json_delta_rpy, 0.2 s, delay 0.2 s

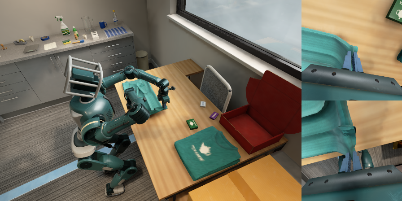R 301 -30 904, 0 0 -100, 1 -100 0, 9. L 530 -26 903, 0 0 -100, 1 -100 0, 6. Base. Camera 222 -914 1820, 17 72 -67, 95 -30 -8

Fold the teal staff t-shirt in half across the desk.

{"right": {"position": {"x": 0.0, "y": 9.7, "z": 11.7}, "grip": 0.07}, "left": {"position": {"x": -0.1, "y": 10.2, "z": 11.6}, "grip": 0.04}}
